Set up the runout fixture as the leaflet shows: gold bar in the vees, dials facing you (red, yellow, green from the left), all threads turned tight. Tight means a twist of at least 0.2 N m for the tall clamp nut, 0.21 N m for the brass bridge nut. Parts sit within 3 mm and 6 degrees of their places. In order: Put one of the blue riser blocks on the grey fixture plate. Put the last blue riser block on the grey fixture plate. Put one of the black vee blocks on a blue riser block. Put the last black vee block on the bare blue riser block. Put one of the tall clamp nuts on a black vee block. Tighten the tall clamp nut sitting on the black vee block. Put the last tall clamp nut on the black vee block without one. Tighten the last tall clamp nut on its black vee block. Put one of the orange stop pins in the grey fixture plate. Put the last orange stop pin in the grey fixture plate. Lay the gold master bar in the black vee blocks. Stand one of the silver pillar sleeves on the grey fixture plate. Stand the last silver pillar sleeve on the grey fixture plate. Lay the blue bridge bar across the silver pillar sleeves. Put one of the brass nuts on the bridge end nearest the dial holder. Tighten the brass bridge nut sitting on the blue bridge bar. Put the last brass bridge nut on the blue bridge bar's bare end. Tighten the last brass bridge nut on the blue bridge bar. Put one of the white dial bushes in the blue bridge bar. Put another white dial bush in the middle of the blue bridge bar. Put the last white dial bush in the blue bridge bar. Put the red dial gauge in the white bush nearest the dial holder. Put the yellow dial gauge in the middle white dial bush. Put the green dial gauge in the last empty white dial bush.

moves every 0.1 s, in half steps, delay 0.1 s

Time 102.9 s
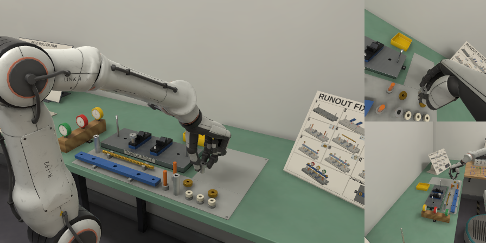C525 R517643479499600500573501569017t522547676i534586678m508585678r486560580l469559572e435539380

R465498541500528500500
R463498546500532500500
R462498549500534500500
R461500547500534500500
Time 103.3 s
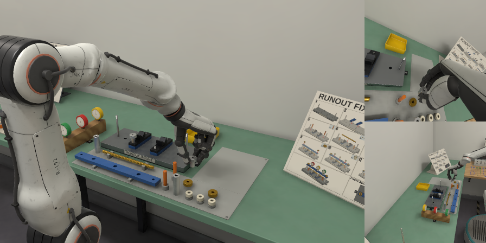C525 R509643488499600500586501551017t522547676i534586678m508585678r486560580l469559572e438539382

R458500548500536500500
R458500550501536502500t499515496i499492498
R458502550501534502500
R458502548499534503500
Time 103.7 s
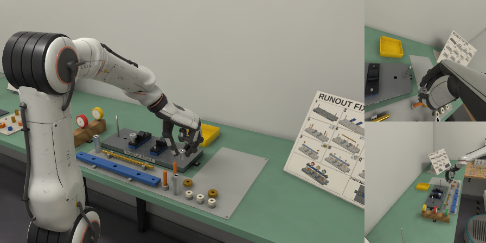C525 R500642499500600500597500526017t522547677i534586678m508585678r486560580l469559572e442539393

R459500548499534503500
R459500548501534502500
R458502548498536501500
R459502548498536501500
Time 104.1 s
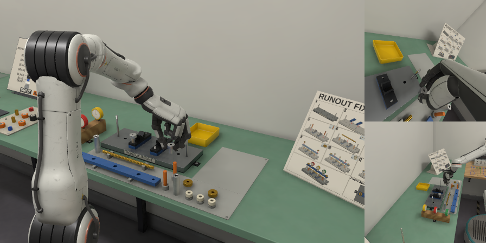C525 R492642508500600500600500502017t521547677i534585678m508585678r486560580l469559572e444542409

R460500550499534503500
R461500547499532503500
R465500541501530502500
R473502533501524502500t501516495m500492497
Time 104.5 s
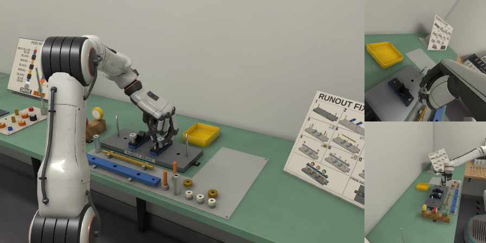C525 R481643521501600499596499472017t521547677i534585678m508585678r486560580l469559572e443548426

R480504524501518502500
R488506512499510503500
R495502504
R499500498501500502500
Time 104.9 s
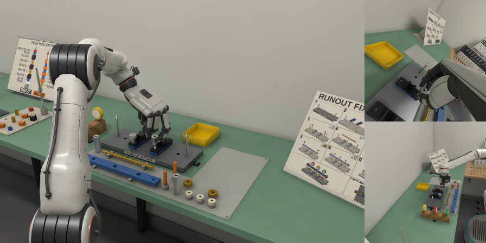C525 R476644527500600499591499458017t521547677i534585678m509585678r486560580l469559572e442554436

R501498497
hold
R504498498500500500500
R504500498497500497500
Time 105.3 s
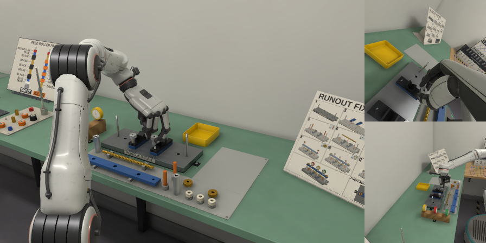C525 R476644527500600499591500458017t521547677i534585678m509585678r486560580l469559572e442554436

R504504498496500495500
R501508497
R500508496
R501506497t502516496
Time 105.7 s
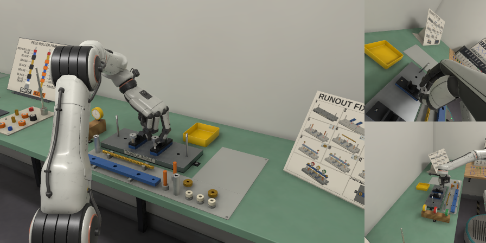C525 R477645527502600497591497458017t521547677i534585678m509585678r486560580l469559572e442555438

R501506497
R501506497
R499504498
R501498497t502515496
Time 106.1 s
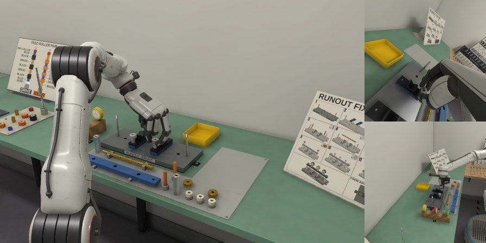C525 R476647527502600497591497458017t521547677i534585678m509585678r486560580l469559572e442555438

Rt502516495
R502498499
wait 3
R502498499500512500500
R502498499500526500500
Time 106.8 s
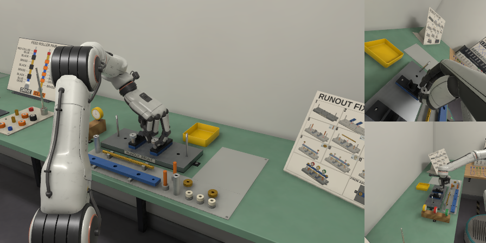C525 R476647526502600497591497458017t521547677i534585678m509585678r486560580l469559572e442555438

R503498501500534500500
R503498501500534500500
R503498501500536500500
R502498499500538500500
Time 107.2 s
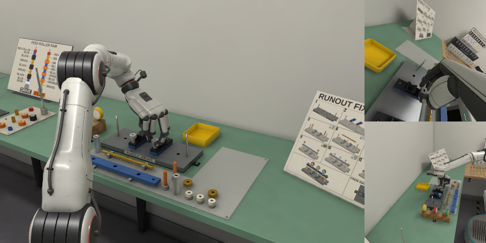C525 R476647527502600497579497439017t521547677i534585678m509586679r486560580l469559572e443560444

R502498499500538500500
R503498501500536500500
R504498500500530500500
R504496498501524502500t504515496i498492497m500490496
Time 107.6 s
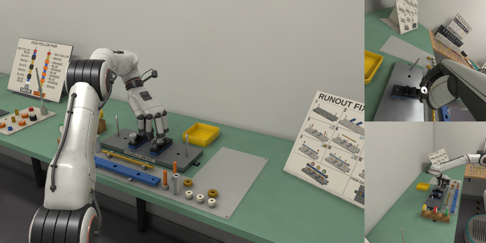C525 R476647527501600496559496419017t521547677i534585678m509586679r486560580l469559572e445567451

R504494498501514502500
R502492499
R502492499
hold
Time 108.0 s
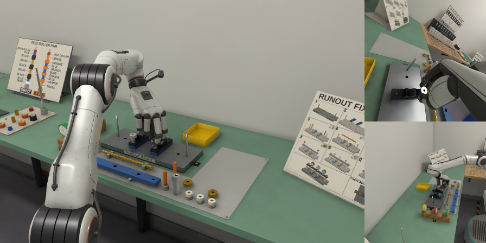C525 R476647527500600496549496413017t521547677i534585678m509586679r486560580l469559572e447570454

hold
R501498497
hold
hold
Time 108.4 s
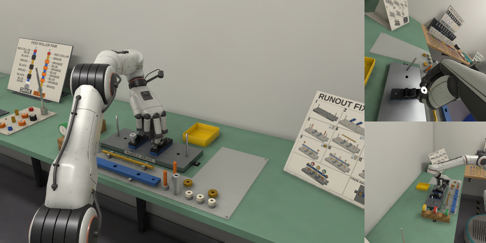C525 R476647527500600496549496413017t522547677i534585678m509585679r486560580l469559572e447569453

hold
R501498497
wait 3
Rt501511497i499495498m500494497
Rt500503499i500498499m500498499
Rt500499500i500501500m500501500
Rt500499500i500501500m500501500
Rt500498500i500502500m500502500
Rt500498500i500502500m500502500
Rt500494500i500506500m500507500r500499502l500499502
Rt500496499i500504500m500506499r500499505l501498505
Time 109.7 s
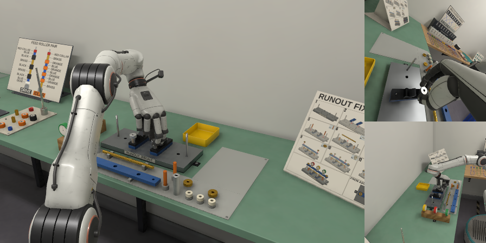C525 R476647527500600496549496413023t522544677i534588678m509588679r486560580l469559572e447569453

Ri500503500m500503499r500499505l502496506
Rr500498509l501498507
R505498496
R528494488504496500500r500499507l500500505
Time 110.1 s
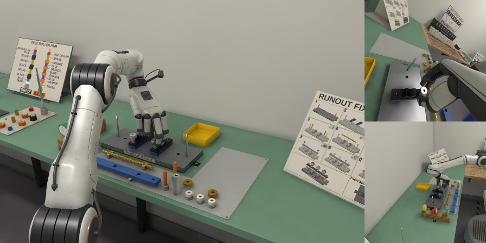C525 R476647527500600496549496413032t522540676i534592678m509593678r486558587l470555579e447569453

R545492479509494501500t500500501r500500503
R543494469507494501500r500500502
R527498462503494501500l501500501
R508500457500494500500t502514498
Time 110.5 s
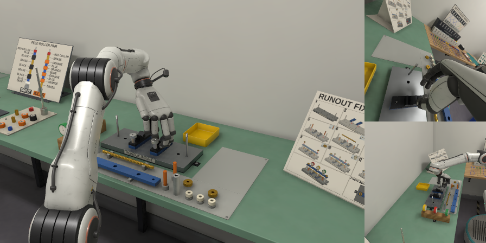C525 R483647524499600500553501415043t519529678i534592678m509593678r486557593l469555584e449564448

R490500456499494498500t501522497
R473502468497494497500t497530496
R462502483496492500500t492537494
R463502500496492502500t486540493
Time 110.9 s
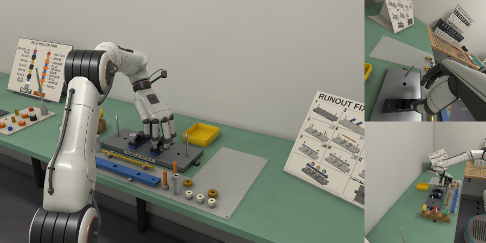C525 R482646519500600502556502417054t536518679i534593678m509593678r486557594l470555584e447558441

R471502514496490502500t481539492
R492502521496490502500t479536491
R513502521498490501500t480534490
R538498512500492500500t491526491
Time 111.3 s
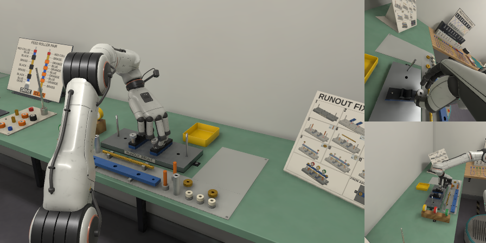C525 R477647523499600500561500420030t523541676i534593678m509593678r486557594l470555584e445561445

R544496501500492500500t499502500
R534498483500492500500t504481507
R519502468502492499500t506478507
R501500461502492499500t504485504
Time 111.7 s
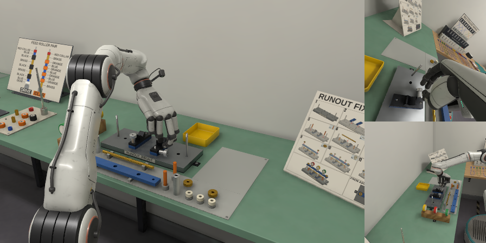C525 R485647524499600499565500424016t517556672i534593678m509593678r486557594l470555584e448561445

R484498463500492500500
R470496480500494500500t501497501
R464498498500494500500
R470498517499494498500
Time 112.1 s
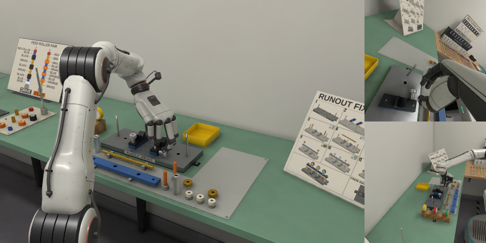C525 R482647517499600500569501428031t521541676i534593678m509593678r486557594l470555584e446555438

R480500530500492500500
R498500536500492500500
R520498531500494500500
R536494517501494502500
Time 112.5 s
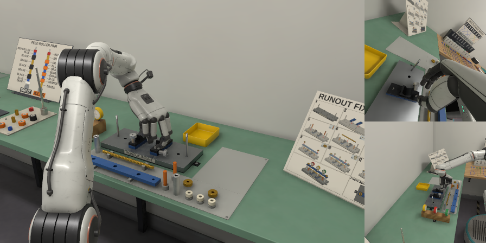C525 R478647523500600500573500432032t521540677i534593678m509593678r486557594l470555584e444558442

R542494502501492502500
R533498481502492499500
R520502465502494499500
R502500460502494499500
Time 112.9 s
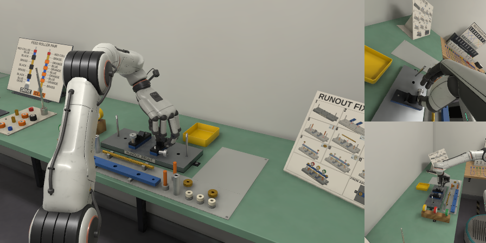C525 R485647525499600499577500436032t521540677i534593678m509593678r486557594l470555584e447558442

R483498466500494500500
R468498481500494500500
R464498498500492500500
R470498517499492498500
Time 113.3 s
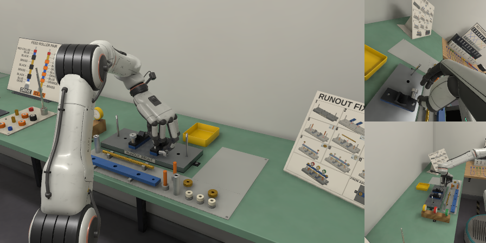C525 R484647518499600500580501439032t521540677i534593678m509593678r486557594l470555584e445553435

R480500530500494500500
R501500534500494500500
R520498531500492500500
R534494518501494502500
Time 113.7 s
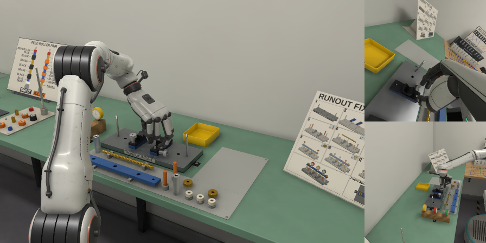C525 R479647524500600500583500445032t521540677i534593678m509593678r486557594l470555584e444556439

R539492501501494502500
R535496481502492499500
R521502467502492499500
R501502461502494499500
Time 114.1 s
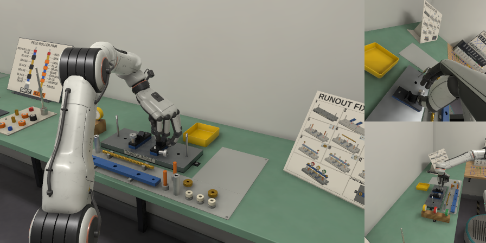C525 R486647526499600499586500449032t521540677i534593678m509593678r486557594l470555584e446556438

R485498465502494499500
R470496480500492500500
R464498496500492500500
R466500517500494500500
